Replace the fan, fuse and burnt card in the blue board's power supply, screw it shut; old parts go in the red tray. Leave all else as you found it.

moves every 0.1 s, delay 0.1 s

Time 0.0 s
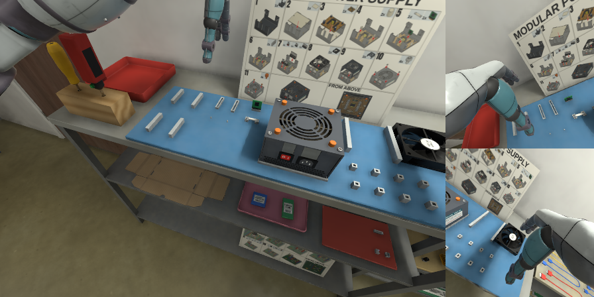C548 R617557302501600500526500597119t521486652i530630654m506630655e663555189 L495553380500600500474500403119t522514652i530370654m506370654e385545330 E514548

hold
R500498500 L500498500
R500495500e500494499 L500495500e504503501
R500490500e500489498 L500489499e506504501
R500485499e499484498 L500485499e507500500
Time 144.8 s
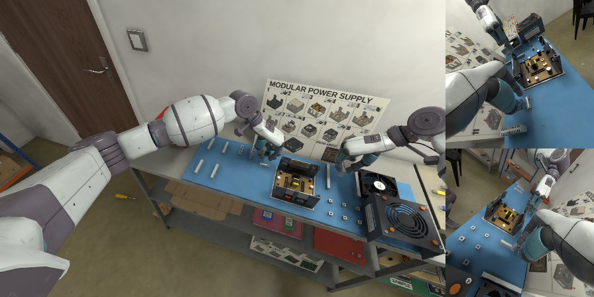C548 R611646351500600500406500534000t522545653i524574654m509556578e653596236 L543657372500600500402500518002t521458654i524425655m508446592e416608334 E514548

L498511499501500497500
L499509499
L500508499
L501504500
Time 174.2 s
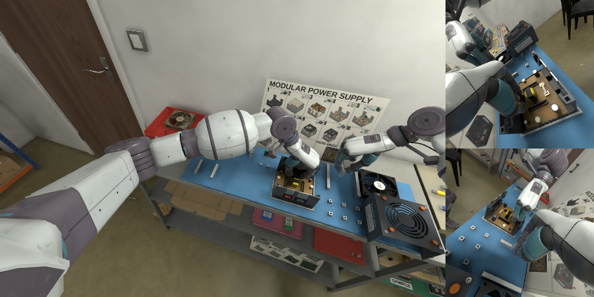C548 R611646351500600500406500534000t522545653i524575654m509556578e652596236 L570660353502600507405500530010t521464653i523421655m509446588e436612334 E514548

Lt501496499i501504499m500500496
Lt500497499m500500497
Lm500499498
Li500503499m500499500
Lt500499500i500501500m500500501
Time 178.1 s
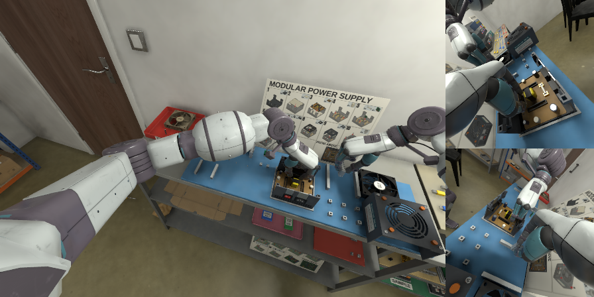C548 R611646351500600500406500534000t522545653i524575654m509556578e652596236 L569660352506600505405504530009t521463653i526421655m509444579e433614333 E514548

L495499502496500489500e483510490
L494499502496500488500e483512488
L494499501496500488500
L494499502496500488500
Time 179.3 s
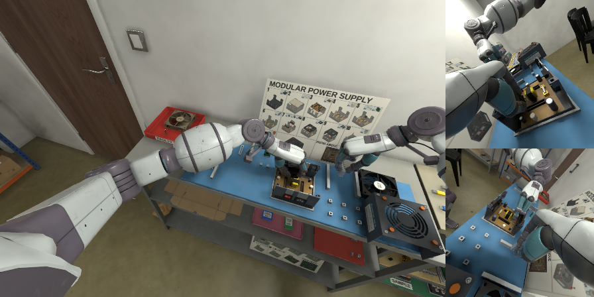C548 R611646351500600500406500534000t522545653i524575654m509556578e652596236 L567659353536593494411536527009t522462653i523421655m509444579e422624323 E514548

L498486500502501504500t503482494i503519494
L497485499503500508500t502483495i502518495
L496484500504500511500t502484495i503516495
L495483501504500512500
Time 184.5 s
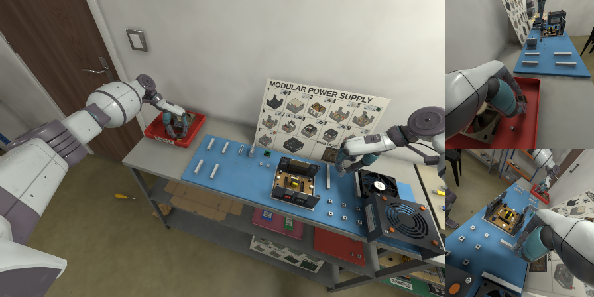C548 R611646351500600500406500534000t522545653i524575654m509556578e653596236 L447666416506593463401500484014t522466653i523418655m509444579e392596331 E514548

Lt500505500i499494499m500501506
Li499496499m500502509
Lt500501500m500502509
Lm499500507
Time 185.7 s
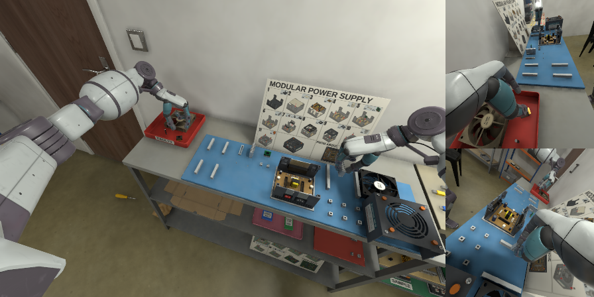C548 R611646351500600500406500534000t522545653i524575654m509556578e653596236 L455651413504594467401501489020t521471653i522414655m509446592e387592329 E514548

L552495481508508499500e502504498
L553496481508508499500e506506500
L553497480508508499500
L554497480508508499500
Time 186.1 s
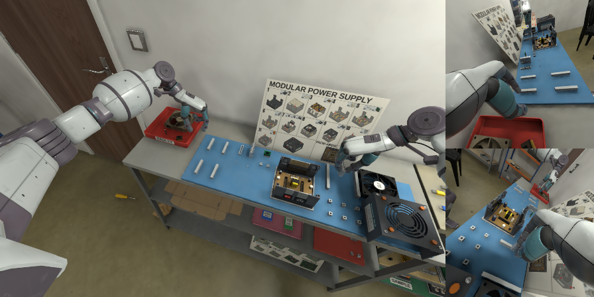C548 R611646351500600500406500534000t522545653i524575654m509556578e652596236 L474650407502597477400502499020t521471653i522414655m509446592e388593329 E514548

L554496481508508499500
L553497481508508499500e515505506
L553498480508508499500e517505507
L553497480508508499500e519505507
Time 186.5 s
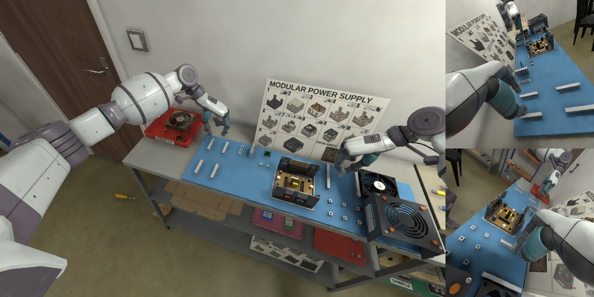C548 R611646351500600500406500534000t522545653i524575654m509556578e652596236 L496649399500599488401502511020t521471653i522414655m509446592e393596331 E514548

L554497480508508498500e522506507
L553497480508508499500
L552498481508508499500
L552501482507507499500
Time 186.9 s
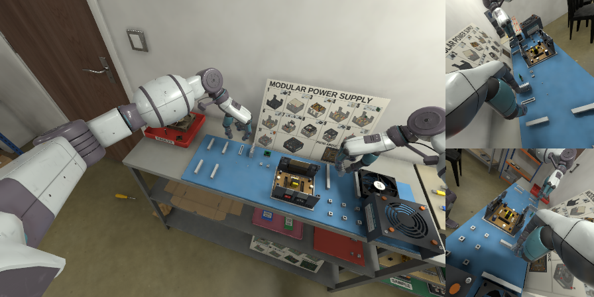C548 R611646351500600500406500534000t522545653i524575654m509556578e653596236 L520647390501600501403501524020t521471653i522414655m509446592e405599335 E514548

L551507484506505499500
L549512486504503499500e532508507
L544517489502502499500e531508505
L535516492
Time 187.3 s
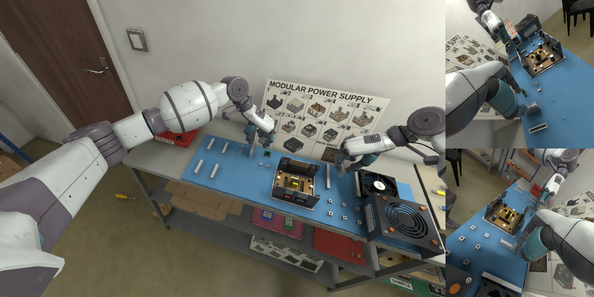C548 R611646351500600500406500534000t522545653i524575654m509556578e652596236 L538651385502600506404500529020t521471653i522414655m509446592e415601337 E514548

L526513494
L516508496
hold
hold
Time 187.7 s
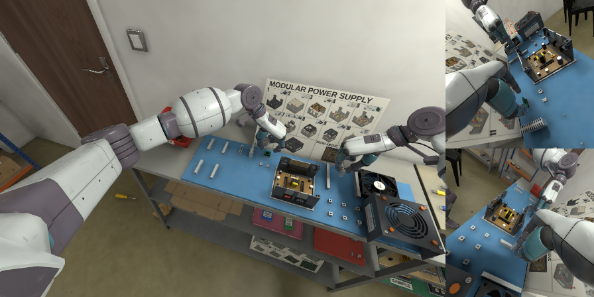C548 R611646351500600500406500534000t522545653i524575654m509556578e652596236 L548656383502600506404500529020t521471653i522414655m509446592e424604338 E514548

hold
hold
L499507501
L499513501
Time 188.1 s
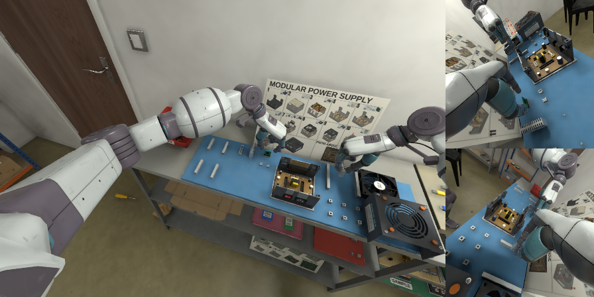C548 R611646351500600500406500534000t522545653i524575654m509556578e653596236 L548656383503600507404501529020t521471653i522414655m509446592e424605338 E514548

L498516501
L498513501
L498508501
L499504500
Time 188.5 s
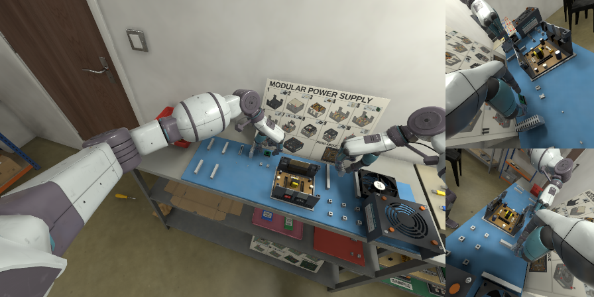C548 R611646351500600500406500534000t522545653i524575654m509556578e653596236 L547662383503600506404501529020t521471653i522414655m509446592e425607336 E514548

L500500500
Lt500498500i500501500
Lt500495500i501504500
Lt500495500
Lt500495500i500504500
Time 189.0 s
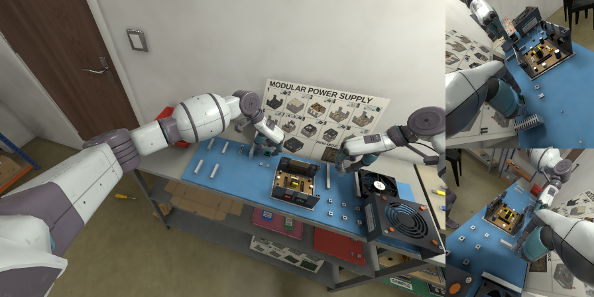C548 R611646351500600500406500534000t522545653i524575654m509556578e652596236 L547662383503600506404501529018t522469653i523415655m509446592e425607336 E514548

Lt500496500i500504500
Lt500496500i500499500
Lt499500500i500501500
Lt500497499i500504499m500500499
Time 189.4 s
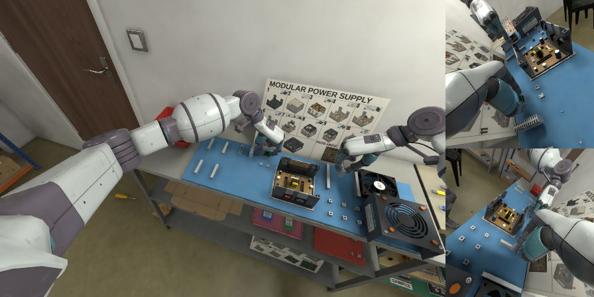C548 R611646351500600500406500534000t522545653i524575654m509556578e652596236 L547662383503600507404501529012t522463654i523417655m509446592e425607336 E514548

Lt500497499i500506499m500500496
Lt501496499i501506499
Lm500500496
Lm500500496
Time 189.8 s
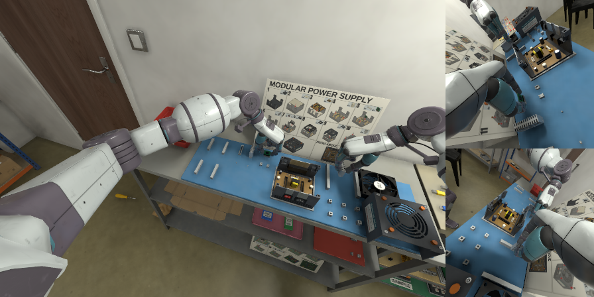C548 R611646351500600500406500534000t522545653i524575654m509556578e652596236 L547662383503600506404501529011t522463653i523419655m509445589e424607336 E514548

Lt500496499m500500496
L500498500t500495499i500506499m500500496
L500487500t500492498i501509498m500500496
L498475497m500500496
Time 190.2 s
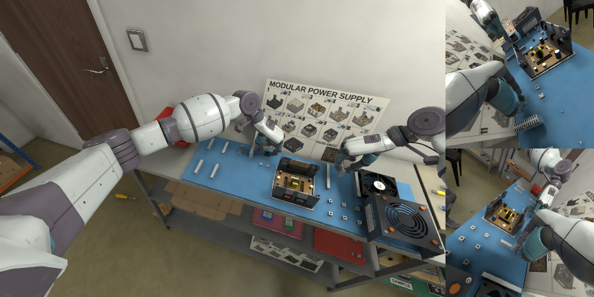C548 R611646351500600500406500534000t522545653i524575654m509556578e652596236 L547662383503600506404501529011t522463653i523419655m509445584e425607336 E514548

L494470487t501490498i502510498
L491474474i501509498m500499497e479491500
L490481462
L494485457t501493498i501506498
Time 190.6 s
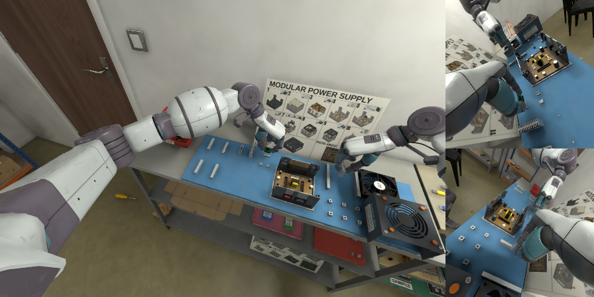C548 R611646351500600500406500534000t522545653i524575654m509556578e652596236 L544650376503600507404500529000t522456652i524426653m509445579e417603337 E514548

L510492457t500497499i501503499
L528496464t499505502i499496502m499501514
L526499479t499503503i499496503
Li499498502
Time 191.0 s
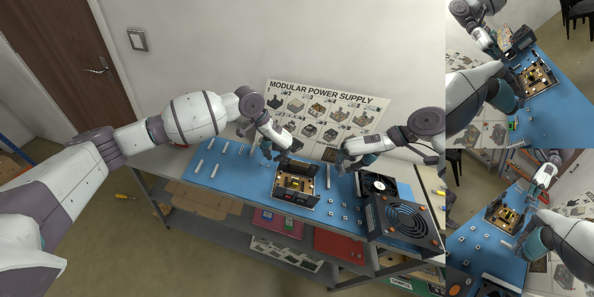C548 R611646351500600500406500534000t522545653i524575654m509556578e653596236 L550647360503600507404501529000t522455652i524427654m509446586e419605336 E514548

Lt499496500i500504500
L498500500500500500500t500494500i501506500
Lt500494500
Lt500495500i501505500
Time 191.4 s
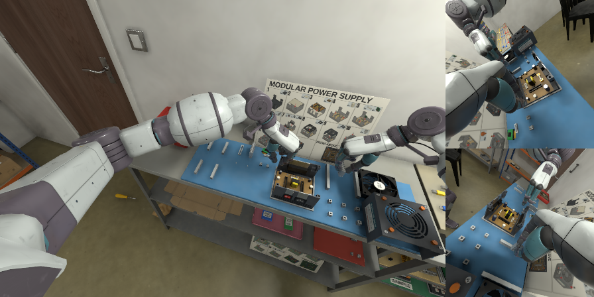C548 R611646351500600500406500534000t522545653i524575654m509556578e653596236 L551647360502600507404500529000t521452653i524429655m508445593e419605336 E514548

Lt500499500
Lt501500500i500499500
Lt520492498i498475503m500500512
Lt547474486i499438497m498479546
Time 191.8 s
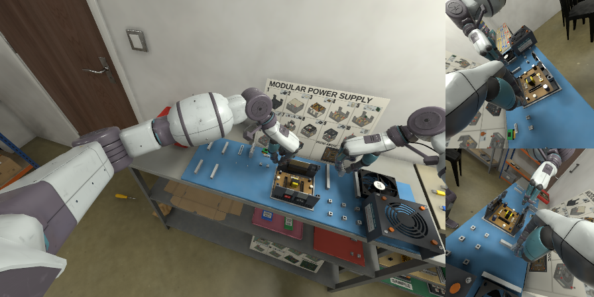C548 R611646351500600500406500534000t522545653i524575654m509556578e652596236 L551647360502600507404500529000t522451654i525432655m508445593e419605336 E514548

Lt556456469i504415480m497420559
Lt539445453i511422464m498379526
Lt507446450i511455471m500391484
Lt495466467i509483485
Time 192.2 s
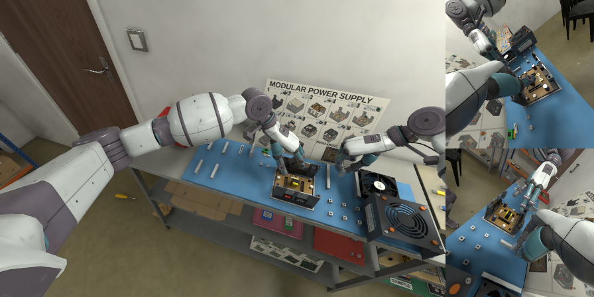C548 R611646351500600500406500534000t522545653i524575654m509556578e652596236 L551647360502600507404500529037t586399615i531335632m505346651e419605336 E514548

Lt493486486i505494494m501487490
Lt494499502i503504504m501517513
Lt492510514i503517515m501578526
Lt484519520i503525520m501624488
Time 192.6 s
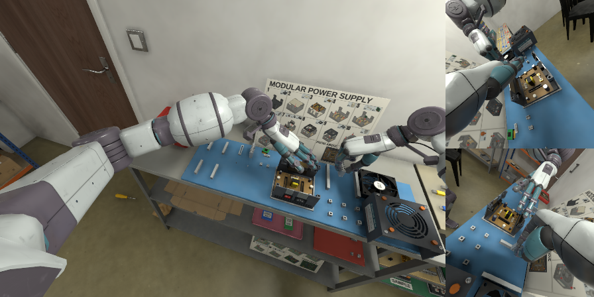C548 R611646351500600500406500534000t522545653i524575654m509556578e653596236 L551647360502600507404500529027t577376595i538329626m506328641e419605336 E514548

Lt474524519i502528518m501607436
Lt474516511i501520511
Lt483510505i500512506
Lt495504501i500505502
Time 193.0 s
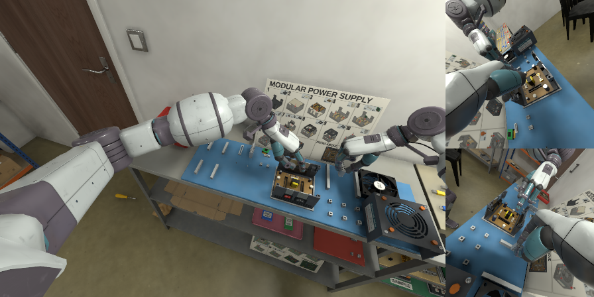C548 R611646351500600500406500534000t522545653i524575654m509556578e652596236 L551647360502600507404500529000t547400617i540360648m508451589e419605336 E514548

Lt500504500m500499493
L498499500500499500500t500503500
L493496500499495500500t500502500
L486492500498490500500t499501500
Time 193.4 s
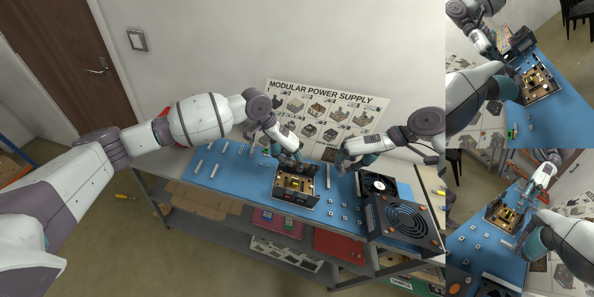C548 R611646351500600500406500534000t522545653i524575654m509556578e652596236 L550647360502600507404500528000t545404617i540364649m508450581e418605336 E514548

L479489499496485501500
L476488499496482501500
L479490500498481500500
L485495501500481500500
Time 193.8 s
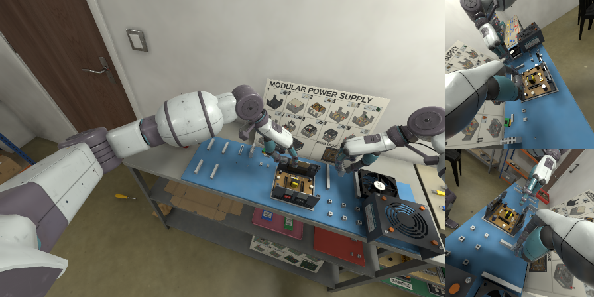C548 R611646351500600500406500534000t522545653i524575654m509556578e653596236 L543643359500600503400500510000t544405617i540364649m508450580e410604334 E514548

L490500501502481501500
L492502501503481501500
L492502502503481501500
L492502502503481501500
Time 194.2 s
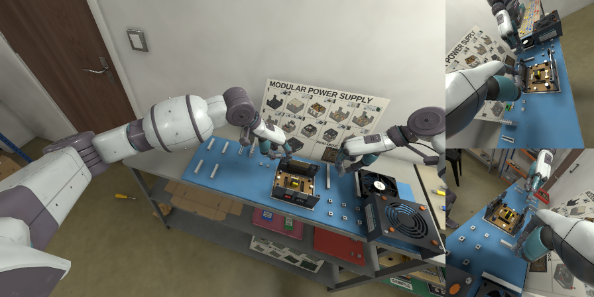C548 R611646351500600500406500534000t522545653i524575654m509556578e652596236 L538642360499600505402500479000t544405617i540364649m508450580e403606330 E514548

L492502501503481500500
L492502501504481500500
L492503502504481501500
L493502502504481501500
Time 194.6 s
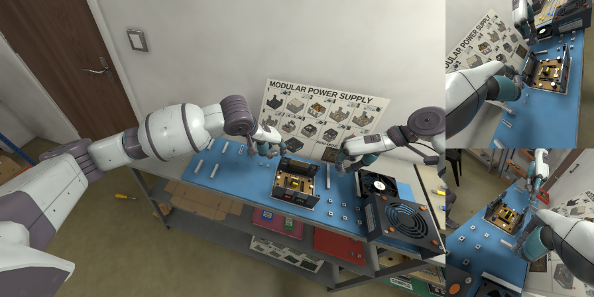C548 R611646351500600500406500534000t522545653i524575654m509556578e653596236 L534643361497600508411501454000t544405617i540364649m508450580e402610327 E514548

L493502502503481501500e504508496
L493503501503481501500e506508497
L493503502504481501500
L495506503504481501500
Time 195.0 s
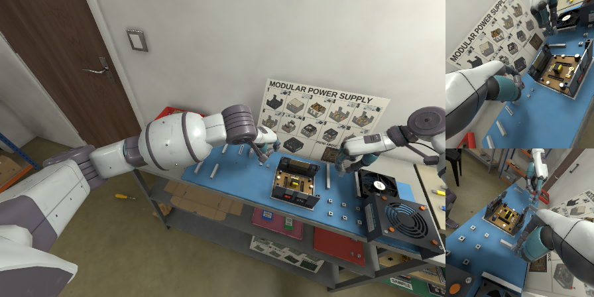C548 R611646351500600500406500534000t522545653i524575654m509556578e652596236 L531643362494599510425502434000t544405617i540364649m508450580e403613326 E514548

L499511506504481502500
L503519510504482502500
L508527515505482503500
L511531517505484503500
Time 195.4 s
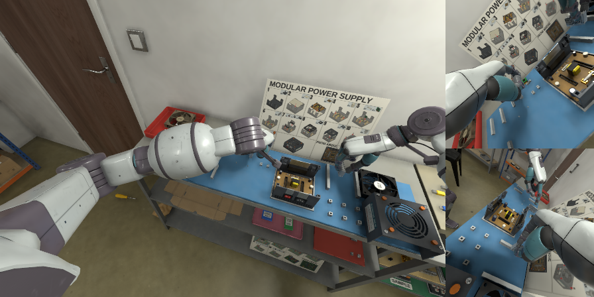C548 R611646351500600500406500534000t522545653i524575654m509556578e653596236 L531649365490599513448506415000t544405617i540363649m508450580e411621323 E514548

L511529515505487502500e525513497
L508526512504491502500
L505521509
L503517505501498501500
